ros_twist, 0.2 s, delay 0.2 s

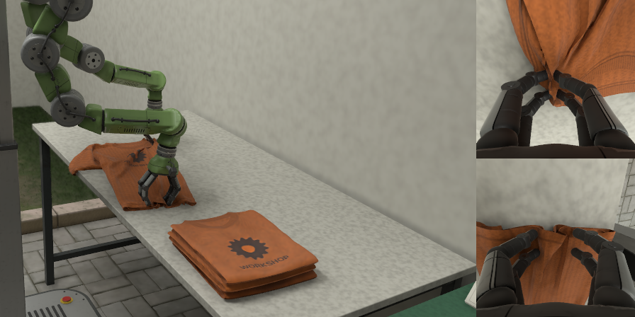R 318 -280 22, -17 1 -99, -98 8 17, 54, tips 18 -35 147, 18 35 147, -18 34 146, -18 -36 147. L 554 253 18, 1 0 -100, -91 40 -1, 1, tips 18 1 146, 18 -16 146, -18 -10 148, -18 6 148. Base. Camera -411 -1777 775, 53 78 -34, 84 -54 8

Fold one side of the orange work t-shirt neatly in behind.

right_twist: {linear: {x: -0.041, y: 0.003, z: 0.000}, angular: {x: 0.00, y: 0.00, z: 0.00}}
right_gripper: {position: 0.054}
right_thumb: {thumb_x: 0.000, thumb_y: 0.000, thumb_z: 0.005}
right_index: {index_x: 0.000, index_y: 0.000, index_z: 0.000}
right_middle: {middle_x: 0.000, middle_y: 0.000, middle_z: 0.000}
right_ring: {ring_x: 0.000, ring_y: 0.000, ring_z: 0.000}
left_twist: {linear: {x: 0.000, y: 0.000, z: 0.000}, angular: {x: 0.00, y: 0.00, z: 0.00}}
left_gripper: {position: 0.000}
left_thumb: {thumb_x: 0.000, thumb_y: 0.000, thumb_z: 0.000}
left_index: {index_x: 0.000, index_y: 0.000, index_z: 0.000}
left_middle: {middle_x: 0.000, middle_y: 0.000, middle_z: 0.000}
left_ring: {ring_x: 0.000, ring_y: 0.000, ring_z: 0.000}
cmd_vel: {linear: {x: 0.000, y: 0.000}, angular: {z: 0.00}}
